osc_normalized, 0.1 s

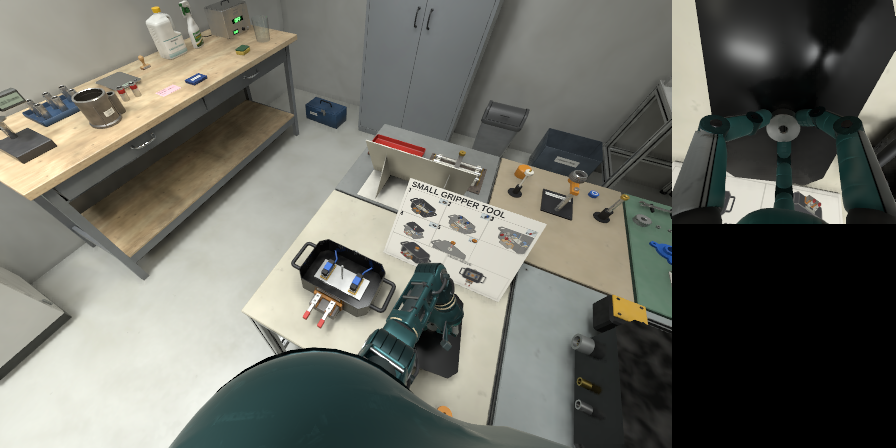R 320 -359 59, 2 -1 -100, 78 62 1, 32, tips 0 -25 150, 21 12 150, -21 12 150. Base. Head -12 52. Camera 104 -17 913, 60 -13 -79, -21 -98 0

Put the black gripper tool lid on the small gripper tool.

[0.092, 0.002, 0.088, -0.015, -0.047, 0.102, 0.77, 0.000, 0.000, 0.000, 0.000, 0.000, 0.000, 0.000, 0.000, 0.000, 0.000, 0.000, 0.000, 0.000, 0.000]
